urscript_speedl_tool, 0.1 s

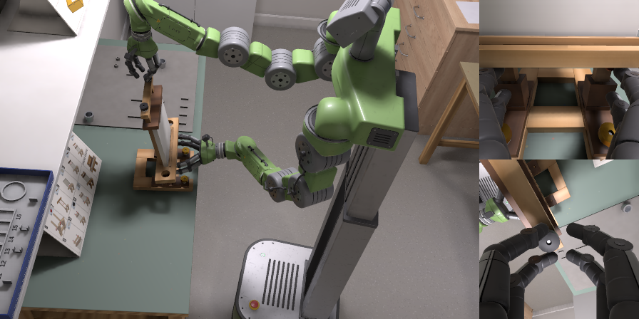R -202 1157 1347, 2 100 1, -92 1 39, 20, tips 19 -19 147, 18 17 147, -18 16 147, -18 -10 143. L -88 1481 1282, -98 21 -1, -1 0 100, 126, tips 19 71 146, 18 -71 146, -18 -70 147, -18 70 147. Base. Camera 1579, 7 76 65, 100 -10 0

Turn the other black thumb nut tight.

speedl(in_tool([0.000, 0.000, 0.000, 0.00, 0.00, 0.00]), a=5) # right
rq_move(224) # right
set_thumb([0.000, 0.000, 0.000]) # right
set_index([0.000, 0.000, 0.000]) # right
set_middle([0.000, 0.000, 0.000]) # right
set_ring([0.000, -0.014, 0.002]) # right
speedl(in_tool([0.000, 0.000, 0.000, 0.00, 0.00, 0.00]), a=5) # left
rq_move(5) # left
set_thumb([0.000, 0.000, 0.000]) # left
set_index([0.000, 0.010, 0.006]) # left
set_middle([0.000, 0.000, 0.000]) # left
set_ring([0.000, 0.000, 0.000]) # left
set_base([0.000, 0.000, 0.00])
